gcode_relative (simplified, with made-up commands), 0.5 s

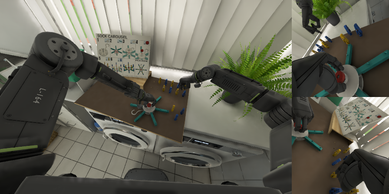R 604 -219 124, 0 0 -100, 71 71 0, 0, tips 18 37 68, 14 40 105, 6 37 62, -9 34 56, -19 33 50. L 504 -8 54, 0 0 -100, -46 89 0, 31, tips 4 -17 103, 19 -58 105, 5 -63 105, -8 -35 48, -18 -34 44. Base. Head 2 49. Camera 133 2 580, 65 3 -76, 4 -100 0

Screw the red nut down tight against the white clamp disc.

T2 G91 G1 X0.4 Y0.9 Z18.6 A0.0 B0.0 C0.0 S36.1
T2 M100 (thumb) 4.2 -0.2 1.0
T2 M100 (middle) 0.0 1.7 0.7
T2 M100 (ring) 0.1 -0.6 3.3
T2 M100 (little) 0.5 1.4 3.4
